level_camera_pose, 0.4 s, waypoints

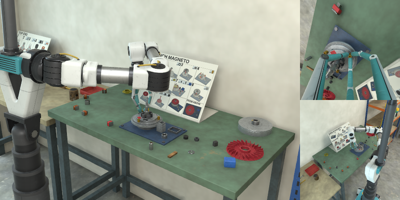R -34 723 1632, 10 97 -20, 59 11 80, 9, tips 0 -11 200, 10 5 201, -9 7 201. Base. Camera 791, 0 38 92, 100 -1 0
R491681658510597480559511580009t500500500i500500500m500500500 B500500500

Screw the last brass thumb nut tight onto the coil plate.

R492681658510597480599488488000t500512495i483493493m514490493
